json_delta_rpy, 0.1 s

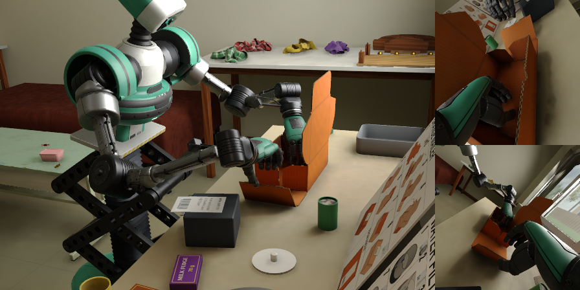R 547 -236 842, 3 44 -90, 7 89 44, 38, tips 15 18 124, 21 71 125, 4 72 125, -12 73 122, -27 75 109. L 553 42 758, -1 0 -100, -54 84 0, 22, tips 15 -28 124, 21 -65 125, 4 -65 125, -13 -66 121, -28 -68 109. Base. Camera 911 -1264 1311, -39 85 -34, 92 40 -6

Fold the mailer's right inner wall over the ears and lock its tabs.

{"right": {"position": {"x": 0.2, "y": 0.2, "z": -5.2}, "rotation": {"roll": 0.1, "pitch": 0.0, "yaw": 0.4}, "grip": 0.31, "thumb": {"thumb_x": 0.0, "thumb_y": 2.3, "thumb_z": 0.0}, "middle": {"middle_x": 0.4, "middle_y": -0.9, "middle_z": 0.0}}}
